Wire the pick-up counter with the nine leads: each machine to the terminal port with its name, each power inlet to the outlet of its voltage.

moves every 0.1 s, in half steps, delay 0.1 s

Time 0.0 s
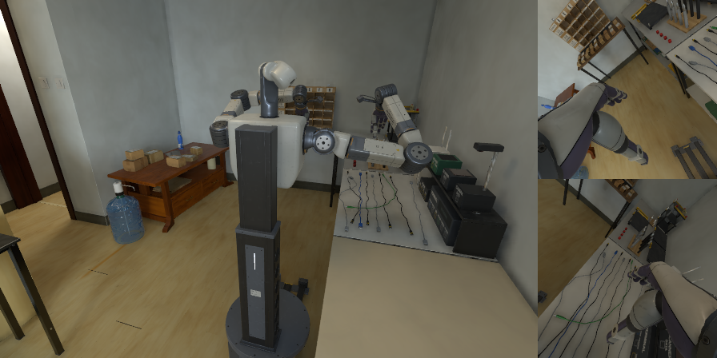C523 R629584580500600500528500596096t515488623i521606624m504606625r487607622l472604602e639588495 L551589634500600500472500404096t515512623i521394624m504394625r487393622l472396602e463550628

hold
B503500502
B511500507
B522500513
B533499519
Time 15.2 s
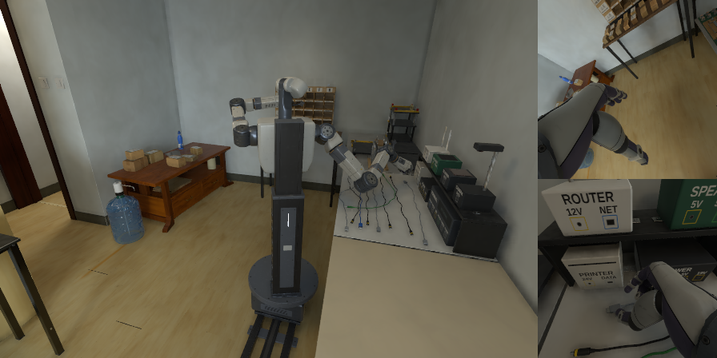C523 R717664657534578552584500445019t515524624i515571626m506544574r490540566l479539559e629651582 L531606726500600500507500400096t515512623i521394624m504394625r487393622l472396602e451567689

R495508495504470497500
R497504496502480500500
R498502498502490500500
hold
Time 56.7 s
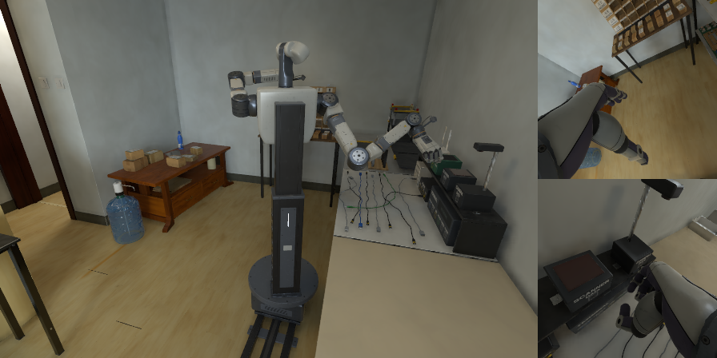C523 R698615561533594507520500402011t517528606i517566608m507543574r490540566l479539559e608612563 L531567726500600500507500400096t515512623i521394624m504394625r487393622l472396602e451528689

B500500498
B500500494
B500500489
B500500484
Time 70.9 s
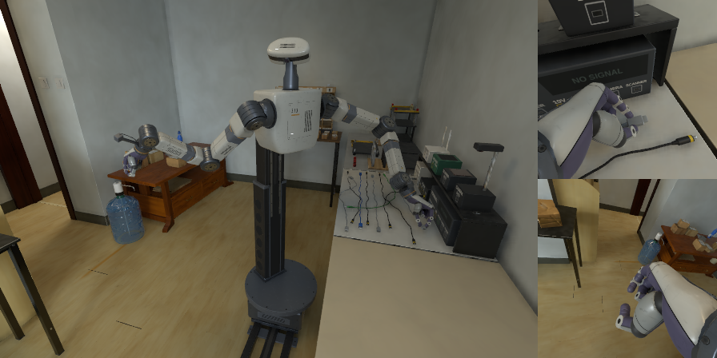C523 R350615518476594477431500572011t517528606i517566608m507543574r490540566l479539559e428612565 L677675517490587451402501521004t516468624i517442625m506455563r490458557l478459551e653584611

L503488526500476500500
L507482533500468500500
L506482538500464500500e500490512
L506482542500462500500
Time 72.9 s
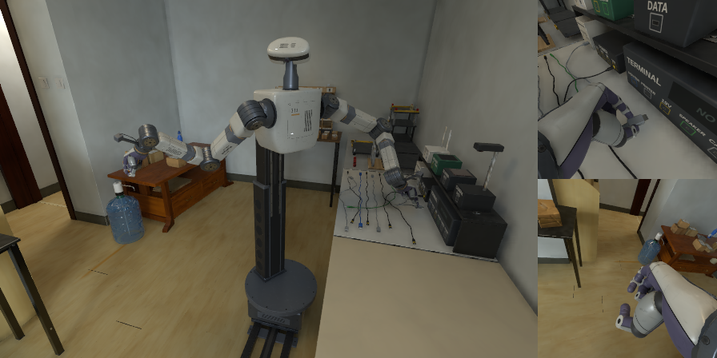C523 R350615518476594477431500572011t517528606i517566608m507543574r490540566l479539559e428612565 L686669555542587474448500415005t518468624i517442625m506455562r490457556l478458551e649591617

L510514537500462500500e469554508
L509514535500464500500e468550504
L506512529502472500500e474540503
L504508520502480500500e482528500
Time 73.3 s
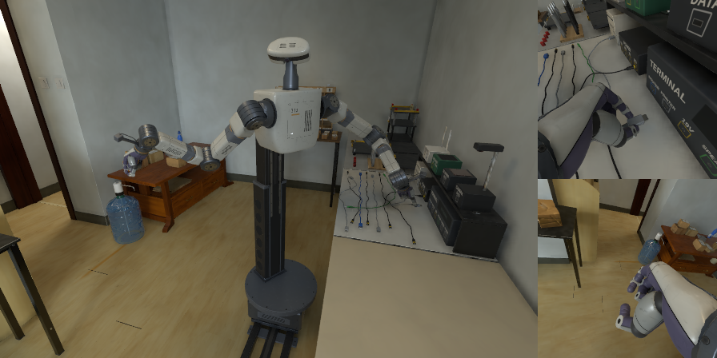C523 R350615518476594477431500572011t517528606i517566608m507543574r490540566l479539559e428612565 L688672563546587486472500404005t518468624i517442625m506455562r490457556l478458551e643600619

L502504510500490500500
hold
hold
hold
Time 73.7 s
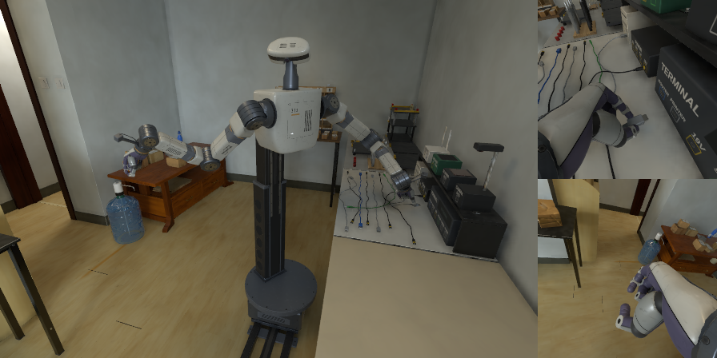C523 R350615518476594477431500572011t517528606i517566608m507543574r490540566l479539559e428612565 L688673565547587489478500402005t518468624i517442625m506455562r490457556l478458551e642602619

L512504498500502500500
L523508493500504502500
L534514489500508502500
L540518488500510502500
L540514488500508502500
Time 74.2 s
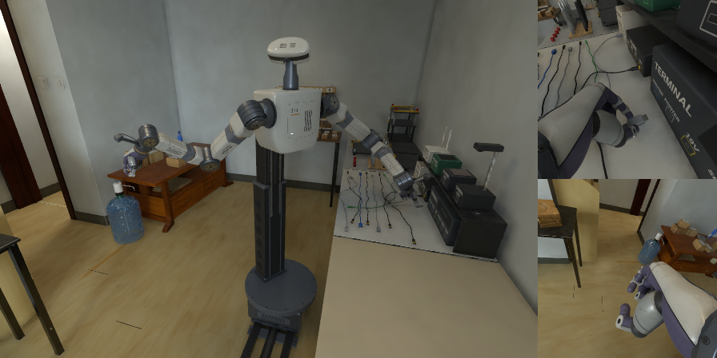C523 R350615518476594477431500572011t517528606i517566608m507543574r490540566l479539559e428612565 L692674564546588488475500403005t518468624i517442625m506455562r490457556l478458551e642602617

L536508488t501483494
L527502492
L519500494
hold
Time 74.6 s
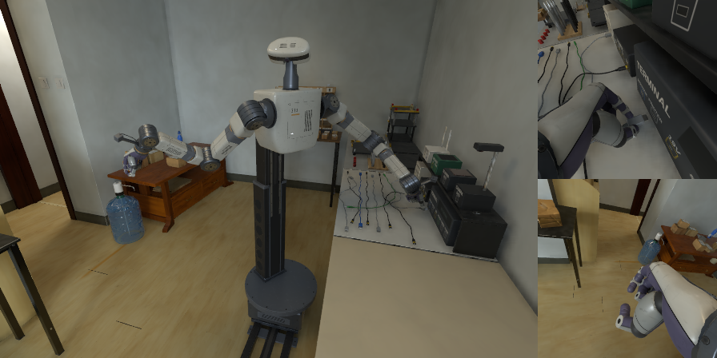C523 R350615518476594477431500572011t517528606i517566608m507543574r490540566l479539559e428612565 L700676562545588487472500404005t517468624i517442625m506455562r490457556l478458551e642603613

hold
L500500500
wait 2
L502500500
L506500501500502500500
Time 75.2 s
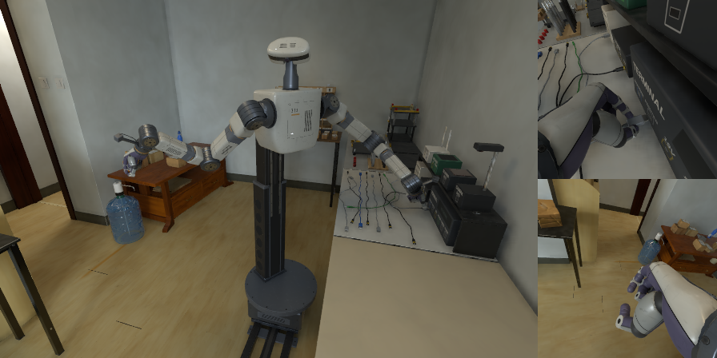C523 R350615518476594477431500572011t517528606i517566608m507543574r490540566l479539559e428612565 L701676561545588487472500404005t517468624i517442625m506455562r490457556l478458551e643603612

L508500500
L508500498
L507500496
L507500496
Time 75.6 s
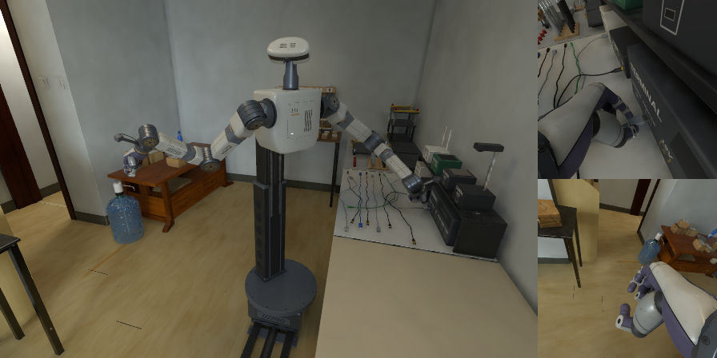C523 R350615518476594477431500572011t517528606i517566608m507543574r490540566l479539559e428612565 L702677561545588486471500404005t517468624i517442625m506455562r490457556l478458551e643603612

hold
L504500499t501481494i502519492
Lt502477491i503523489
Lt503473489i504526487
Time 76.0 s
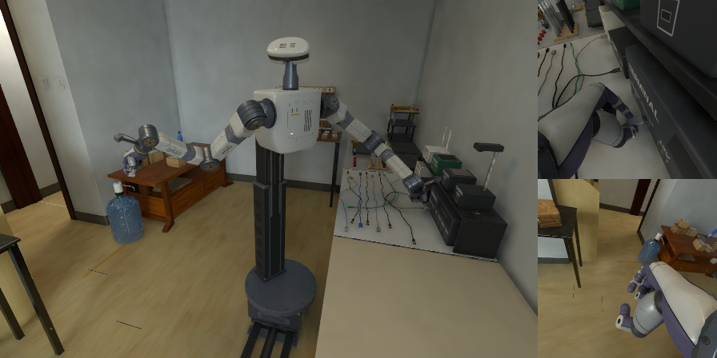C523 R350615518476594477431500572011t517528606i517566608m507543574r490540566l479539559e428612565 L703676561545588486471500404005t516468624i516442625m506455562r490457556l478458551e643603612

Lt504469487i506529485
Lt505465483i507534480
Lt505463482i507535479
Lt505466484i507532482
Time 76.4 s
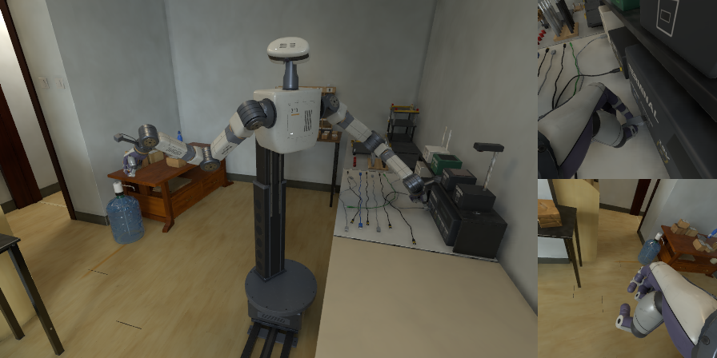C523 R350615518476594477431500572011t517528606i517566608m507543574r490540566l479539559e428612565 L703676561545588486471500404004t515468624i516443625m506455562r490457556l478458551e643603612

L506502499t505465483i507533480
L509502496t506463482i508535479
hold
L507502496500502500500
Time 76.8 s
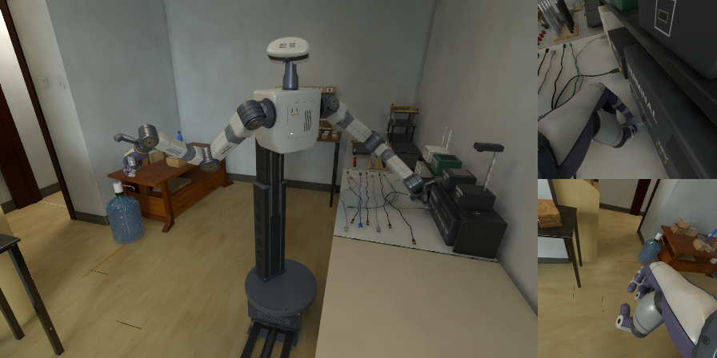C523 R350615518476594477431500572011t517528606i517566608m507543574r490540566l479539559e428612565 L704676561545588486471500404004t515468624i516443625m506455562r490457556l478458551e643603611

hold
L505502497
hold
L505502495500496500500
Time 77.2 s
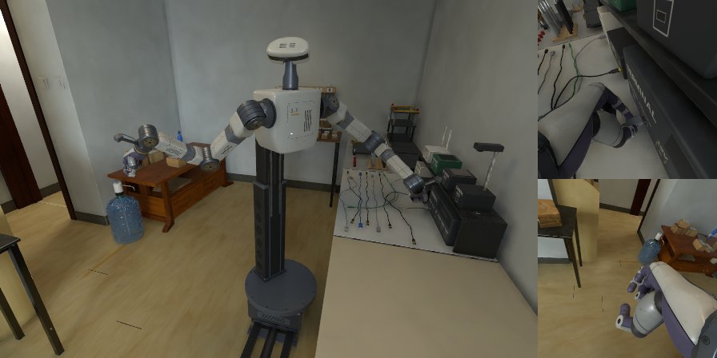C523 R350615518476594477431500572011t517528606i517566608m507543574r490540566l479539559e428612565 L704676561545588486470500405004t515468624i516443625m506455562r490457556l478458551e643603611

L509504492500492500500
L511504492500492500500
L513504491
hold
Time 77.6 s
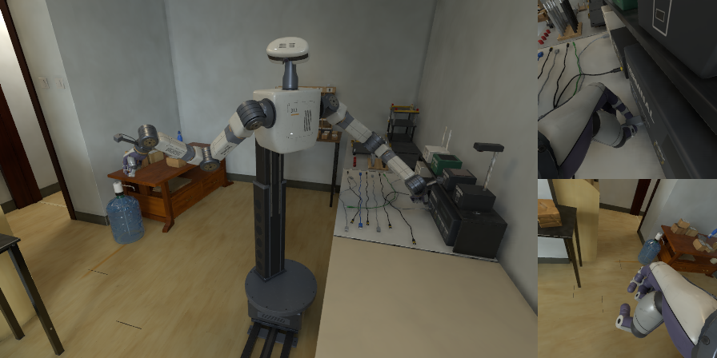C523 R350615518476594477431500572011t517528606i517566608m507543574r490540566l479539559e428612565 L704677560545589489475501403004t514467624i516442625m506455562r490457556l478458551e643604609

hold
hold
L511506494
L513508493
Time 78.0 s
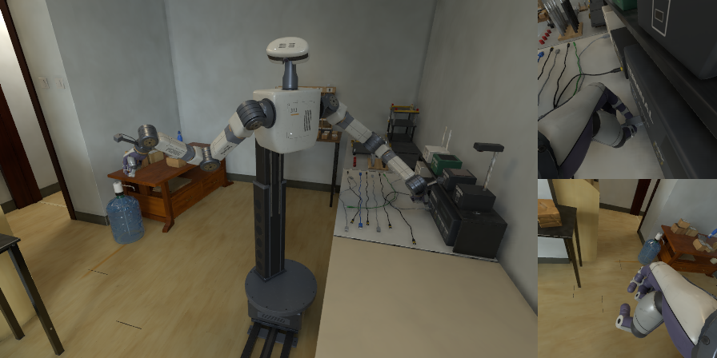C523 R350615518476594477431500572011t517528606i517566608m507543574r490540566l479539559e428612565 L704677560545589489475501403004t513467624i516442625m506455562r490457556l478458551e642604608

L511506492
L511500492
L511496494
L511494494t509464482
